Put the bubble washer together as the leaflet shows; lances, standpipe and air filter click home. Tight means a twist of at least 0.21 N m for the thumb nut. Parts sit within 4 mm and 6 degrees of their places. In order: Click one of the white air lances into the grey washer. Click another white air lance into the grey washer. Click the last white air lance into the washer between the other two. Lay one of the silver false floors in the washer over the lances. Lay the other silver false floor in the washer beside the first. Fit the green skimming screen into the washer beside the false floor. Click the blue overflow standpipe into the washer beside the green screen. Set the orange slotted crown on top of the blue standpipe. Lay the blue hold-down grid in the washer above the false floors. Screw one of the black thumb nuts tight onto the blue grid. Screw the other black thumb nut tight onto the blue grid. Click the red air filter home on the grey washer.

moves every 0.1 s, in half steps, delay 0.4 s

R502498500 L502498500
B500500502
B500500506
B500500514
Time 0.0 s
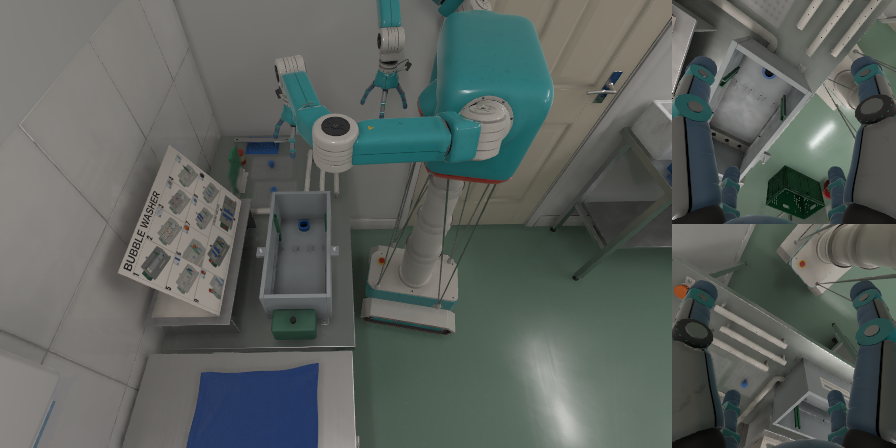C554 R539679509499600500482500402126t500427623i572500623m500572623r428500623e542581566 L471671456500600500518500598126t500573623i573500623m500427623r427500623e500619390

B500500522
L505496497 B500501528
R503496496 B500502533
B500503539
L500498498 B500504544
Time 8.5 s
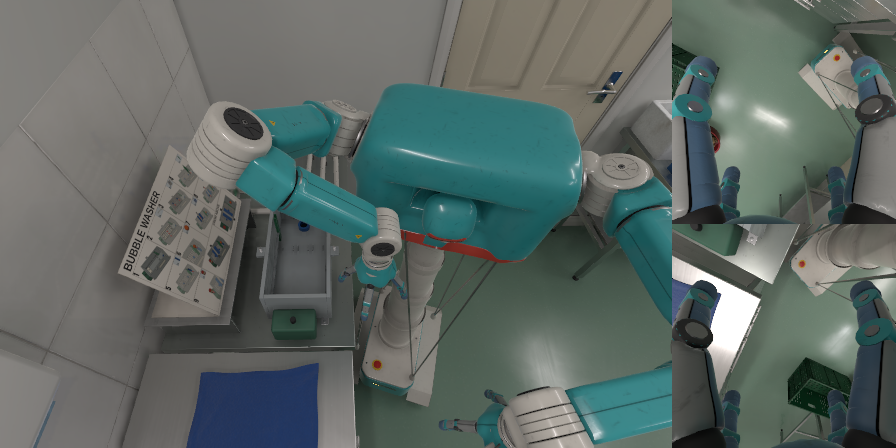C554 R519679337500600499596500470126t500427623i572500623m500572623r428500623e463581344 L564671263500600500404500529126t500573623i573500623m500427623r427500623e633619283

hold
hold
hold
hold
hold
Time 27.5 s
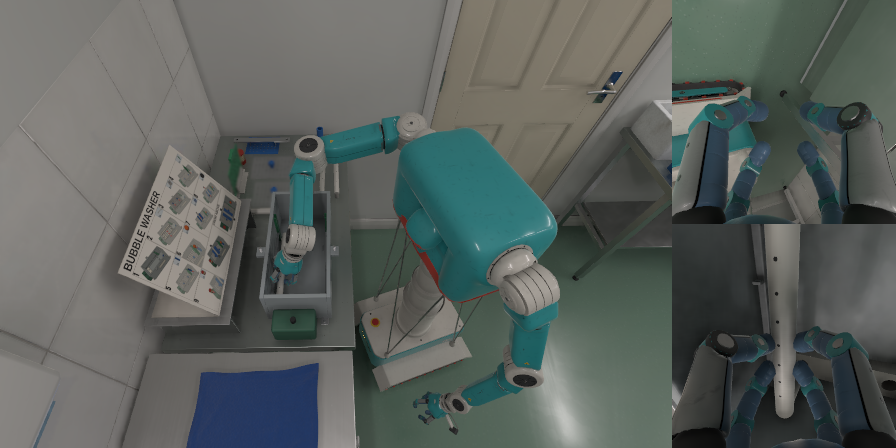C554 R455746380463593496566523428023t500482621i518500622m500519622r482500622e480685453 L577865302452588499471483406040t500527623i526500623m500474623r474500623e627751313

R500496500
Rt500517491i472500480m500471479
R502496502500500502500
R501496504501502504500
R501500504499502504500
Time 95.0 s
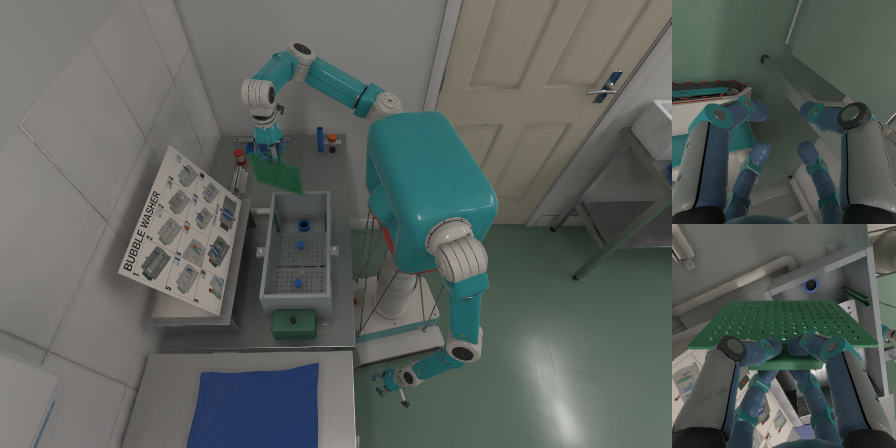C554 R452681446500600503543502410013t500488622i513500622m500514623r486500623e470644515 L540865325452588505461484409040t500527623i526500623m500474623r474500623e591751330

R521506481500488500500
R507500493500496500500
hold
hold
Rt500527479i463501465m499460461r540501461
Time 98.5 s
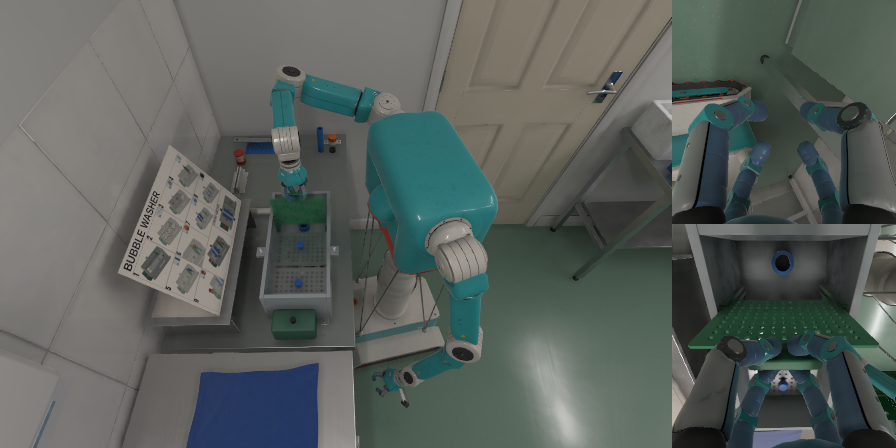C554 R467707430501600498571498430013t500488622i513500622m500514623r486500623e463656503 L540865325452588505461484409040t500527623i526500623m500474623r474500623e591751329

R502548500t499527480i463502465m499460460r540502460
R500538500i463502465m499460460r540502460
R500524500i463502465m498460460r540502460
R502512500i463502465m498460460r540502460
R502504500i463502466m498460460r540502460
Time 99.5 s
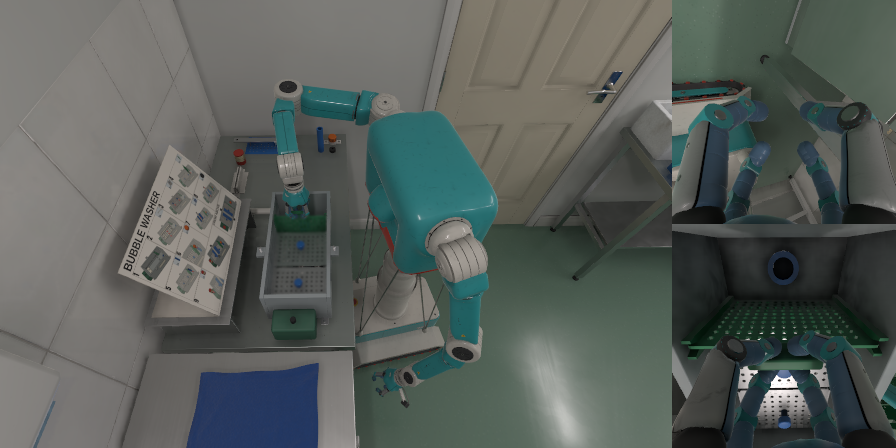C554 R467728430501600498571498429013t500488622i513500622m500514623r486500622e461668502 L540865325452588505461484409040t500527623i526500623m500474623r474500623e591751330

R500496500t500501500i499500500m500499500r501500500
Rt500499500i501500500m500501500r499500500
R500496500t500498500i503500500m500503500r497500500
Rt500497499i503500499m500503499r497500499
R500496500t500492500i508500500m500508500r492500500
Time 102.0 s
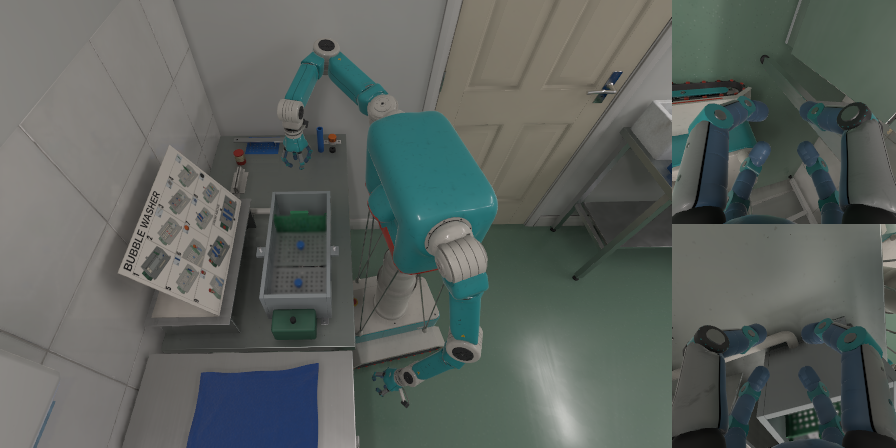C554 R464721487501600498538498407043t500472623i528500623m500528623r472500623e491659551 L540865325452588505461484409040t500527623i526500623m500474623r474500623e591751329

R532510621502526500500
R535510617500524500500
R538510614500524500500e588474497
R536512601502522500500e570484496
R530512584502518502500
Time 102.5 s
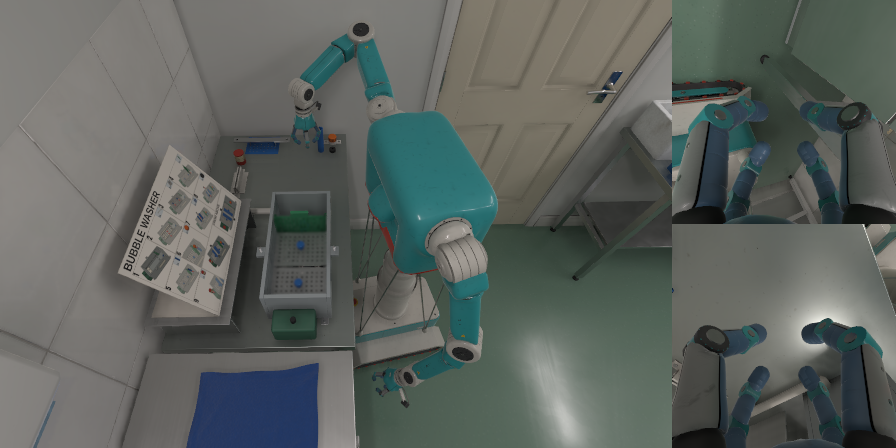C554 R470725517500600499517499401043t500472623i528500623m500528623r472500623e522651563 L540865325452588505461484409040t500527623i526500623m500474623r474500623e591751329

R523512567502514500500
R516508547502510500500
R510504526
R503500509500502500500
hold
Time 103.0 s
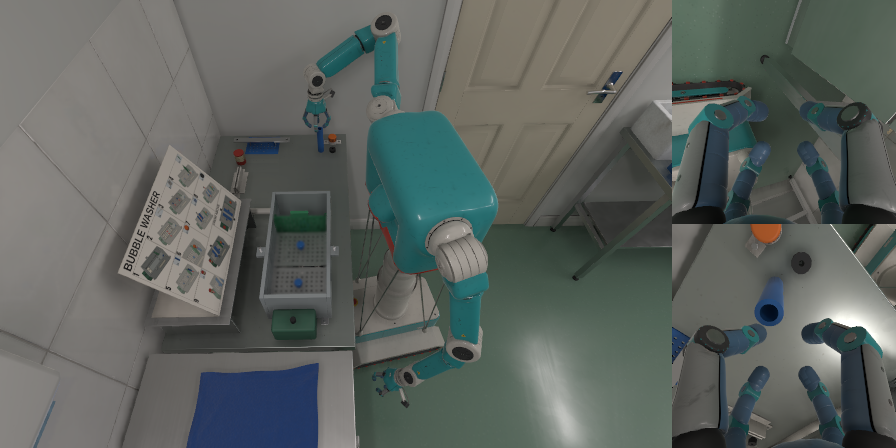C554 R481729548500600500495500400043t500472623i528500623m500528623r472500623e543644562 L540865325452588505461484409040t500527623i526500623m500474623r474500623e591751330

hold
hold
hold
R500498498
R498498498
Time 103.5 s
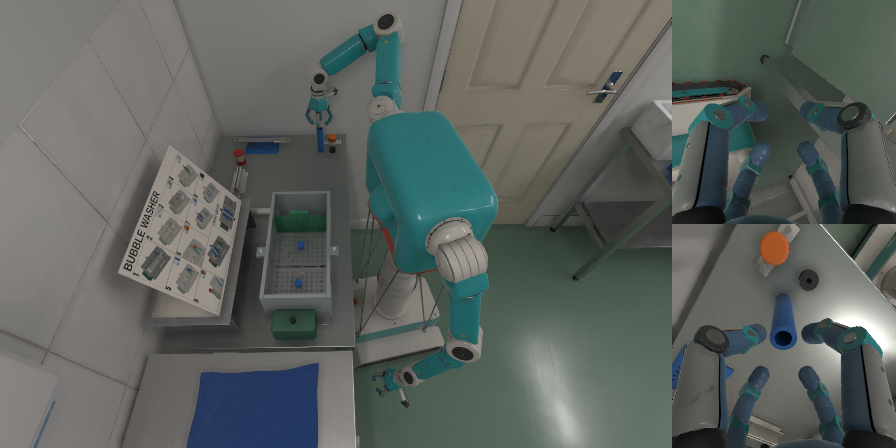C554 R482730552500600500491500400043t500472623i528500623m500528623r472500623e546643562 L540865325452588505461484409040t500527623i526500623m500474623r474500623e591751330

hold
R500498500
hold
R502500500
R502516502
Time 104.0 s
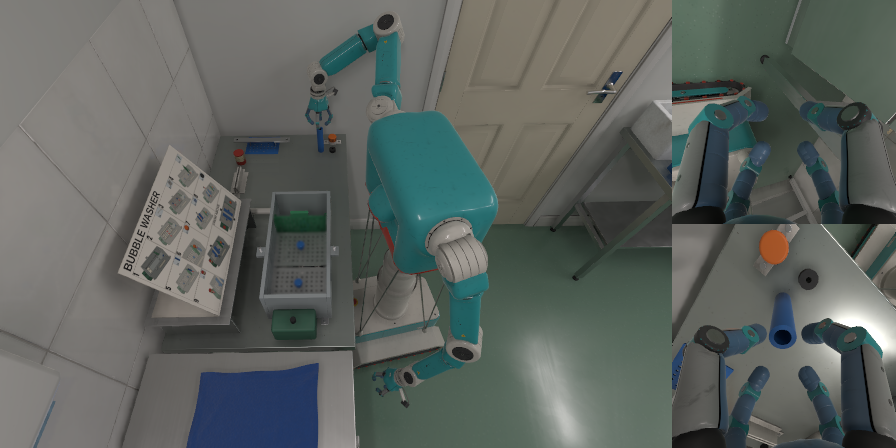C554 R482730552500600500491500400043t500472623i528500623m500528623r472500623e546643562 L540865325452588505461484409040t500527623i526500623m500474623r474500623e591751330

R503534505
R502538502
R502532502
R502518500
R500504500
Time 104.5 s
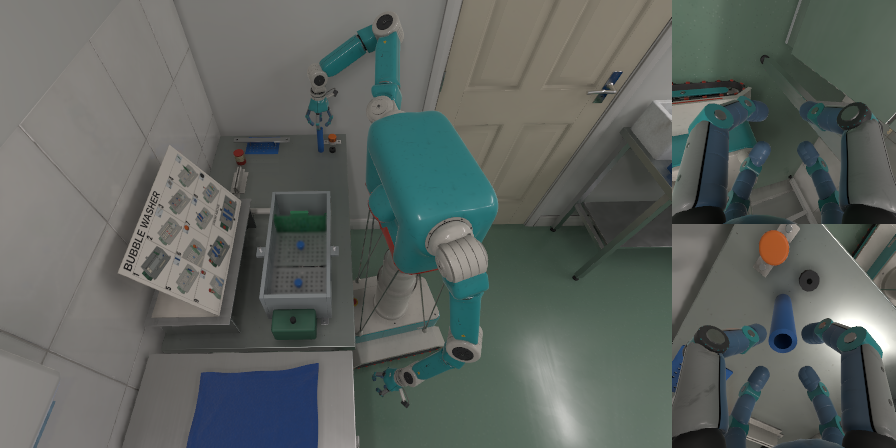C554 R482732552500600500492500400043t500472623i528500623m500528623r472500623e545643562 L540865325452588505461484409040t500527623i526500623m500474623r474500623e591751330

hold
hold
R500498500t500509500i492500500m500492500r508500500
Rt500512500i489500500m500488500r512500500
Rt500513500i489500500m500488500r512500500
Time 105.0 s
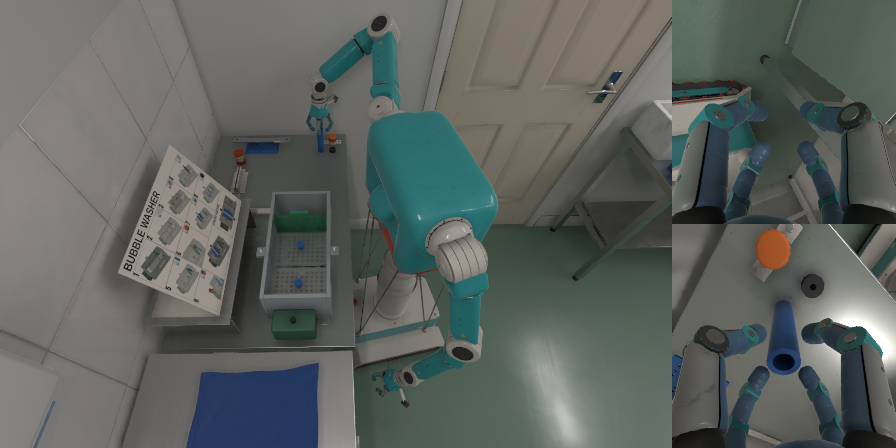C554 R483738553500600500492500400043t500472623i528500623m500528623r472500623e542644563 L540865325452588505461484409040t500527623i526500623m500474623r474500623e591751330

Rt500506500i495500500m500495500r505500500
Rt500500499i495500500m500500499r500500499
Rt500508496i491500496m500488495r511500495
Rt500519489i476500485m500473484r527500484
Rt500527483i467500475m500463474r536500474
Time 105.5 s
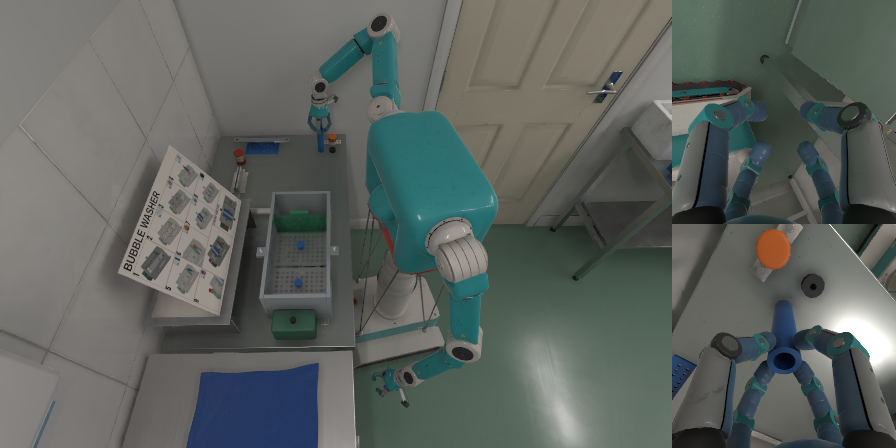C554 R483738553500600500492500400024t500482624i519500623m500520624r481500624e542644563 L540865325452588505461484409040t500527623i526500623m500474623r474500623e591751330

R496484489t500523486i471500480m500469479r531500479
R489456472500504500500t500522487i473500482m500469480r530500480
R477436443498512498500m500470480
R466432413498518498500
R457436391500520498500
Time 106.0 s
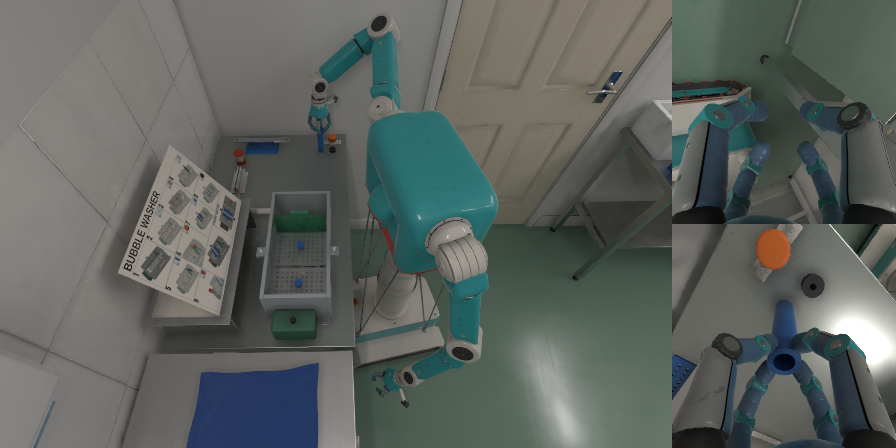C554 R483738552500600500491500400021t500484623i517500622m500518623r482500623e542644563 L540865325452588505461484409040t500527623i526500623m500474623r474500623e591751330

R457440383500520500500
R461440380500522500500
R467442381500524500500
R472442380498524500500t500522486i472500481m499469479r531500479
R476442378498524498500t500521487i473500483m499470481r530500481
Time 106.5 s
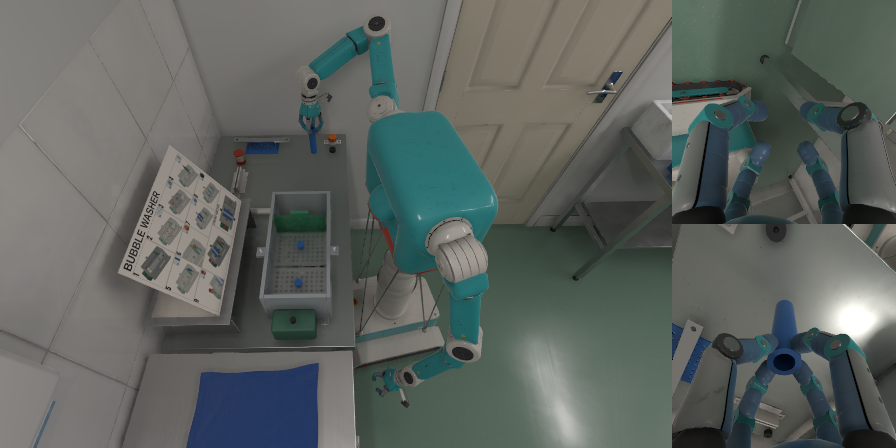C554 R474722531500600500478500402021t500484623i517500622m500518623r482500623e536646563 L540865325452588505461484409040t500527623i526500623m500474623r474500623e591751330

R484440378500522498500t500523485i470500479m499467477r532500477e380512451
R490440377500522500500t500521488i473500483m499470481r529500481e385498434
R497442374500524500500m499470481e391492423
R501446372498524500500m499470481r530500481e400486410
R507456371498524500500
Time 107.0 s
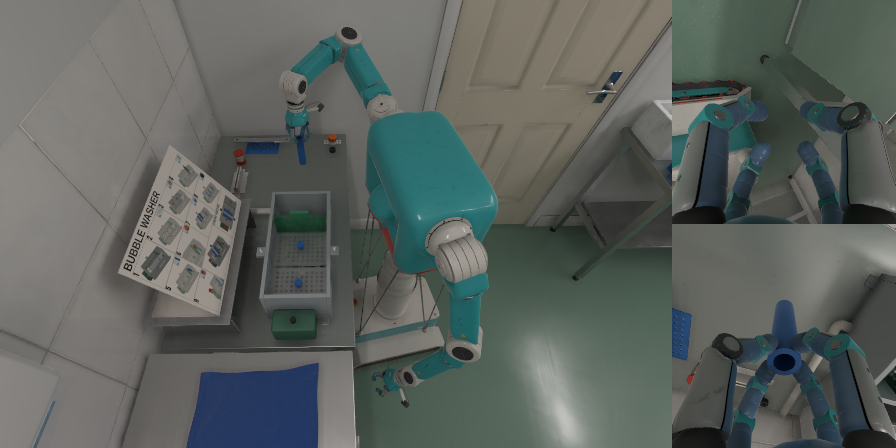C554 R465707498500600500458500409021t500484623i517500622m500518623r482500623e509653560 L540865325452588505461484409040t500527623i526500623m500474623r474500623e591751330

R512468368500524500500
R515500375500524500500
R515544389500522500500
R513576425498514500500t500522486i472500481m499469479r531500479
R506592465498506500500t500525484i469500478m499466476r534500476
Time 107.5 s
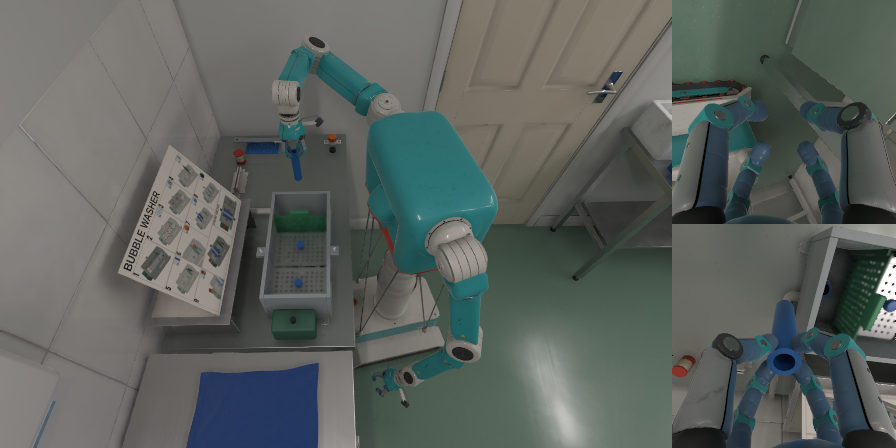C554 R465694464500600499439499421021t500484623i517500622m500518623r482500623e480650537 L540865325452588505461484409040t500527623i526500623m500474623r474500623e591751330

R501586492t500527482i466500474m499463472r536500472
R502568500t500528480i465500472m499462470r538500470e493530505
R502542500m499462470
R502516500i465500473m499462471r537500471
R502502502t500527481m499462470
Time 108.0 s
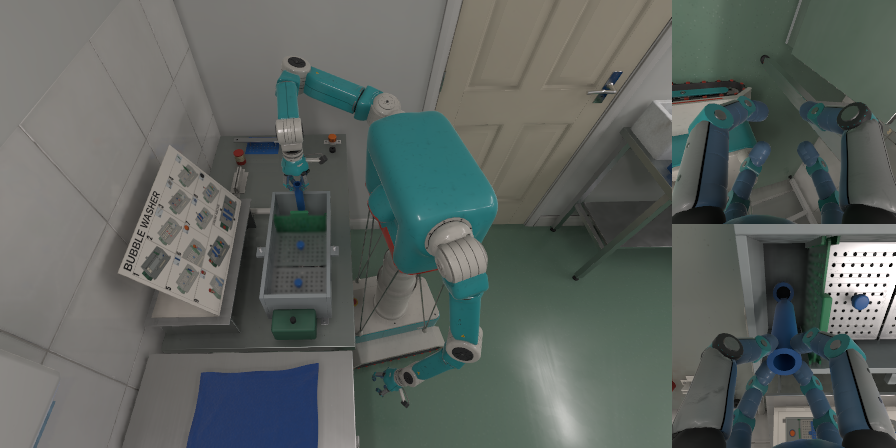C554 R467710443500600500429500429020t500484623i517500622m500518623r483500623e466655515 L540865325452588505461484409040t500527623i526500623m500474623r474500623e591751330

hold
hold
Ri465500472m499462470r537500470
Rm499462470
Rm499462470
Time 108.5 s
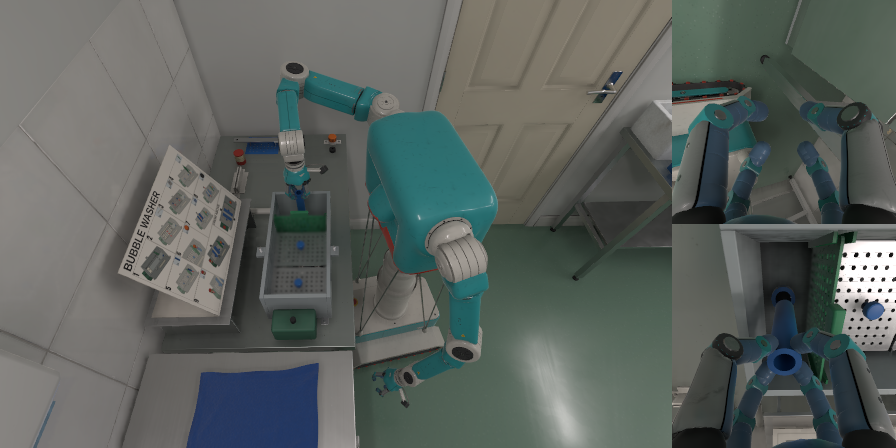C554 R467718443499600500429499429020t500484623i517500622m500518623r483500623e465660515 L540865325452588505461484409040t500527623i526500623m500474623r474500623e591751330

Rm499462470
Rm499462470
Rt500528480m499462469
Rm499462469
R500500500500500498500m499462469
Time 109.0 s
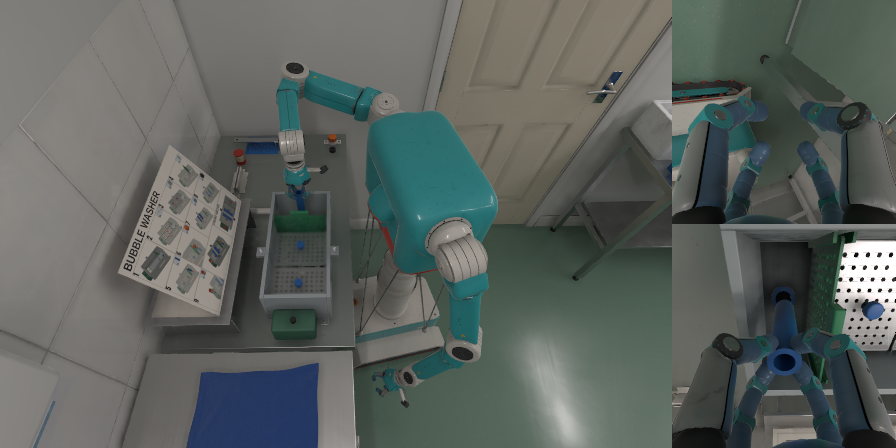C554 R467718443499600499430499429020t500484623i517500622m500518623r483500622e465660515 L540865325452588505461484409040t500527623i526500623m500474623r474500623e591751330

R490514500500500490500m499462469
R482530499501502482500m499462469
R478540500502502478500m499462469
R478542498502500478500m498462469
R486540500501500484500m498462469
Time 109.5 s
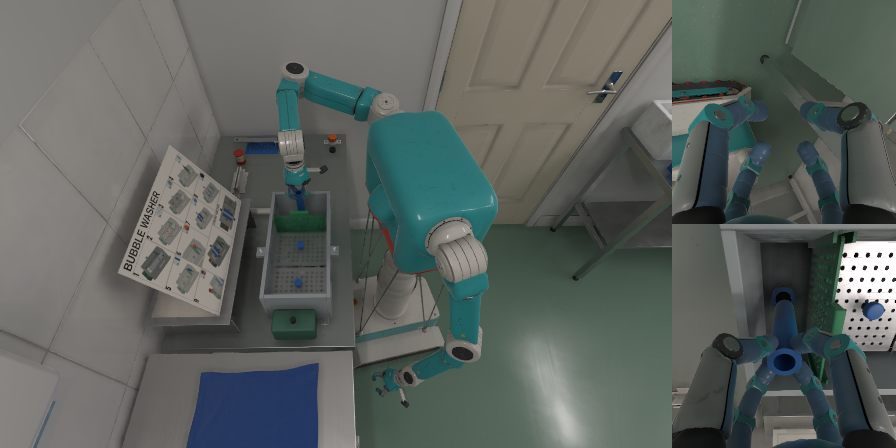C554 R467719443501600500430500429020t500484623i517500622m500518623r483500622e465660515 L540865325452588505461484409040t500527623i526500623m500474623r474500623e591751330

R492534501499500492500m498462469
R496522499m498462469
R498512500500500500500m498462469
R496504499m498462469
R492500501m498462469
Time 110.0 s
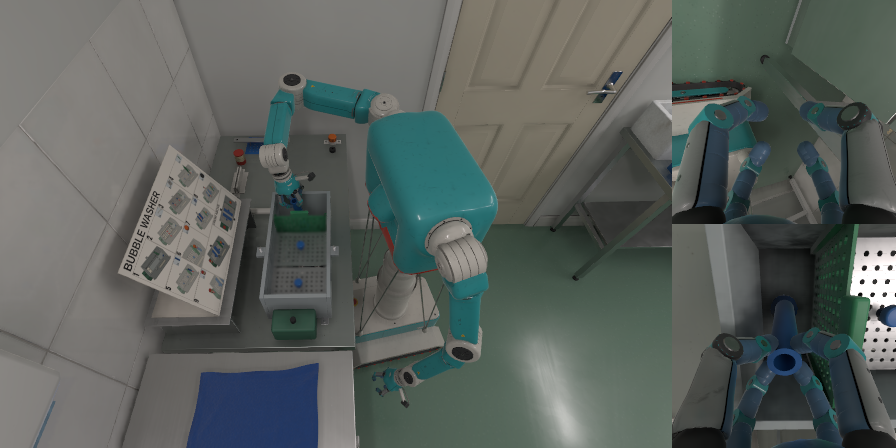C554 R462730443518598501430514430020t500484623i517500622m500518623r483500622e463669513 L540865325452588505461484409040t500527623i526500623m500474623r474500623e591751330

R490498500m498462469
R492498501m498462469
R502498500501500508500m498461469r538500469
R514498500500500514500t499526482i467500475m498463472r536500472
R522500500499500520500t499521488i473500483m498470480r530500480
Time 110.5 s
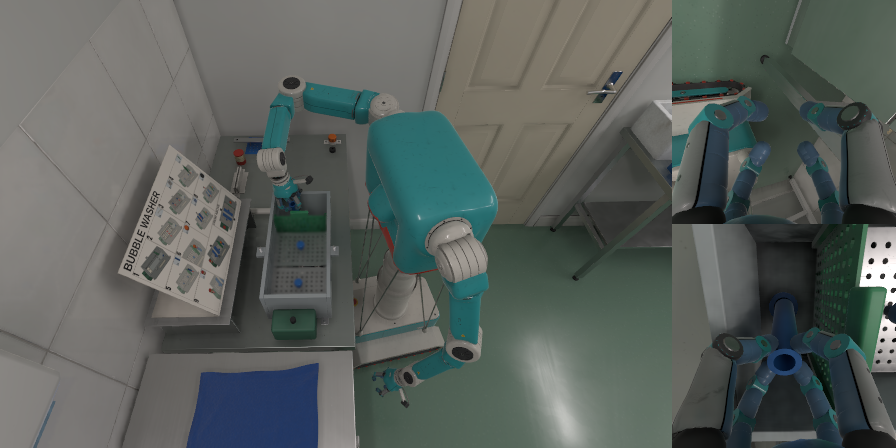C554 R461733443519598501430514430020t500484623i517500622m500518623r483500622e463671513 L540865325452588505461484409040t500527623i526500623m500474623r474500623e591751330

R526502500500500522500m498470480
R528504501501500520500m498469480
R526504500499500516500m498469480
R518504501500500510500m498470480
R510502502t499521488i474501483m497470481r529501481
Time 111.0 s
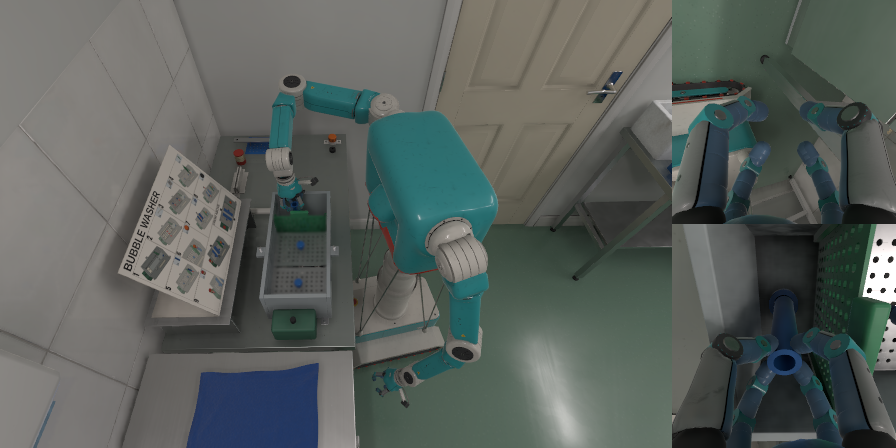C554 R463733443508600500429506430020t500484623i517500622m500518623r483500623e463670514 L540865325452588505461484409040t500527623i526500623m500474623r474500623e591751330

Rm497471481
Rt499520488i474501484m497471481
Rt499520488m497471482
Rt499520488m497471482r528501482
Rt499520488m497471482
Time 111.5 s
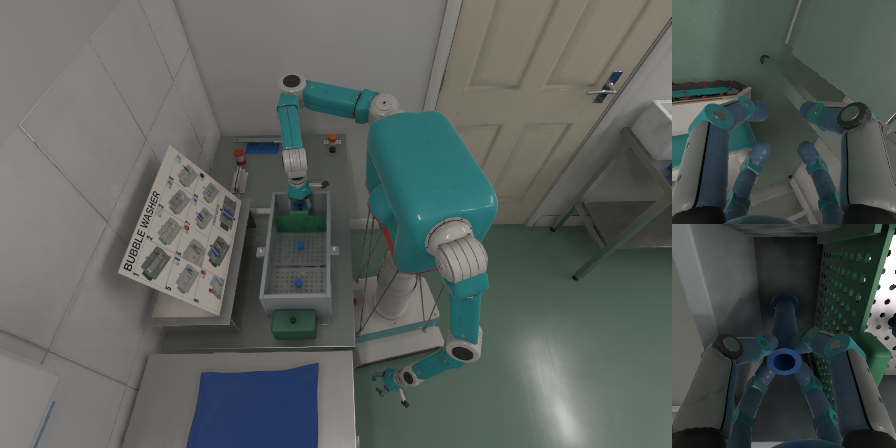C554 R467735443498600501429499429021t500484623i517500622m500518623r483500623e463669513 L540865325452588505461484409040t500527623i526500623m500474623r474500623e591751330

R502504500t499520488m497471482
R502512500t499520488m497471482
R500514498t499520488m497471482
R500514500t499521487i473501482m497469480r530501480
R502518502t499524485i469501479m497466476r533501476
R502522502t499527482i466501474m497463471r537500471
Rt500528480i464500471m500461469r538500469
Rt500529479i464500470m500461468
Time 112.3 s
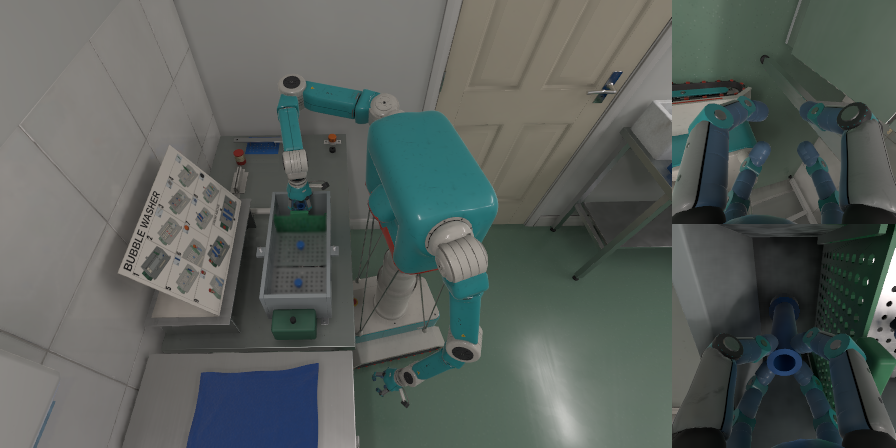C554 R467736443498600501429499429021t500484623i517500622m500518623r483500623e463670513 L540865325452588505461484409040t500527623i526500623m500474623r474500623e591751330

R500512502i463500470r539500468
R500504502t500529478i463500468m500460466r539500466
R500496502t500530478i462500468r540500466
R502490502e502488502
R500488502
hold
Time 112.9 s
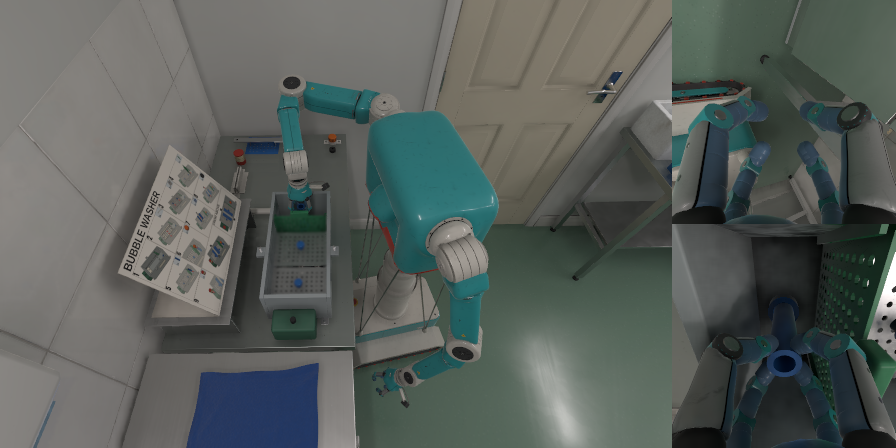C554 R467736443498600501429499430020t500484622i516500621m500518622r483500622e463671513 L540865325452588505461484409040t500527623i526500623m500474623r474500623e591751330

hold
R500494500t500517491i477500487m500476487r523500487
R498496500t500500499i499500500m500499500r501500500
Rt500499500i501500500m500501500r499500500
Rt500498500i502500500m500502500r498500500
Rt500498499i503500499m500503499r497500499
Rt500495499i504500499m500505499r495500499
Rt500494500i505500500m500504500r495500500
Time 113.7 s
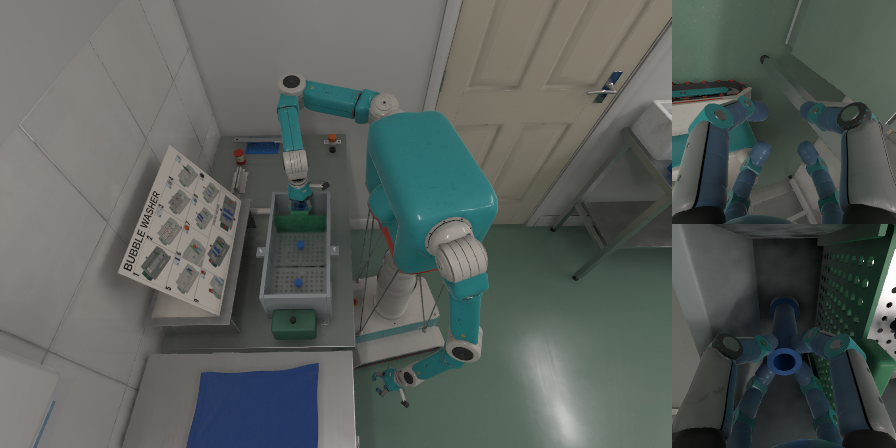C554 R467736443498600501429499430022t500483623i517500623m500518623r482500623e463669513 L540865325452588505461484409040t500527623i526500623m500474623r474500623e591751330

hold
Rt500498501i502500501
R502498502r497500501
R502492502t500496500i505500500m500505500r492500501
R501466504t500492500i508500500m500509500r486500501
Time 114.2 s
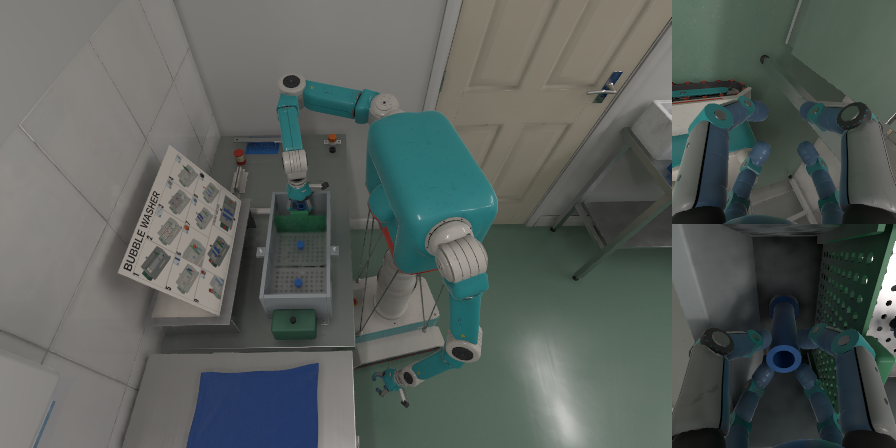C554 R467736443498600501429499429034t500476623i523500622m500524623r478500622e463669513 L540865325452588505461484409040t500527623i526500623m500474623r474500623e591751330

R500438512i508500500r485500500
R493426543r486500500
R483430578498498500500r495500500
R478458606498496500500r502500500
R478492620500494500500r505500500
R479514626
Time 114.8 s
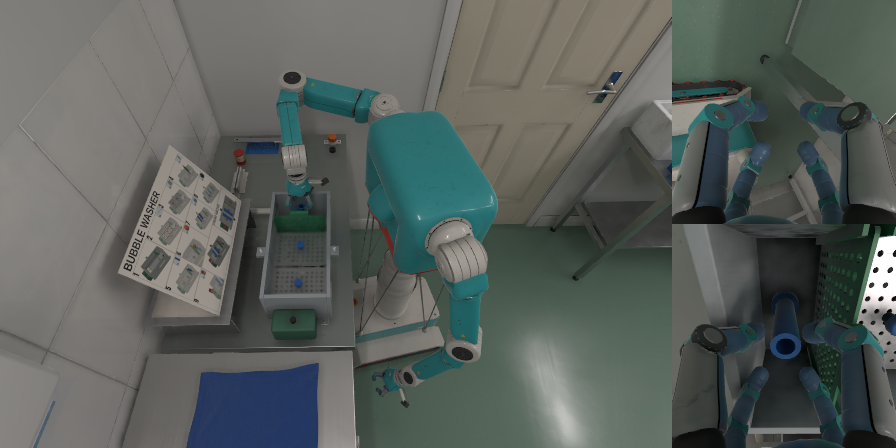C554 R467729444498600501429500429049t500468623i531500623m500530623r468500623e464665514 L540865325452588505461484409040t500527623i526500623m500474623r474500623e591751330

R483524625500496500500e586494594
R489530624500494500500e590492582
R495532623500494500500e592492570
R503534624500496500500e597484561
R514536622500496500500
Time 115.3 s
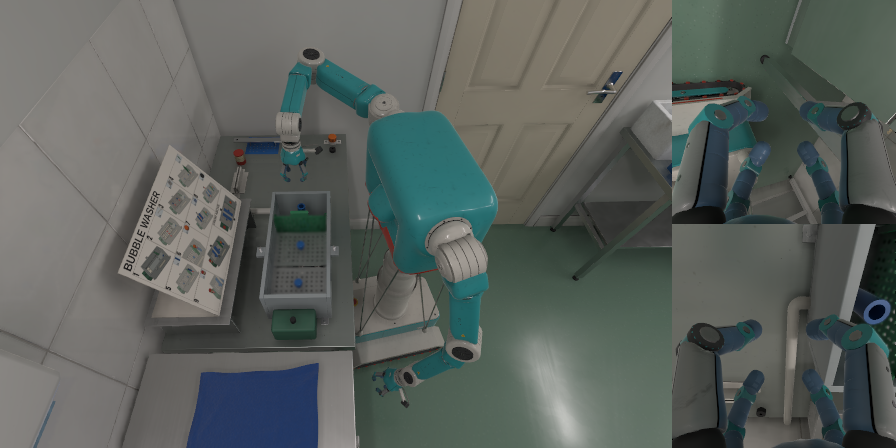C554 R462721468498600500431499427052t500467623i533500623m500533623r465500623e480660541 L540865325452588505461484409040t500527623i526500623m500474623r474500623e591751330

R524534620500496500500
R531534619500496500500
R539534616500494500500
R550534614
R558534611502496500500
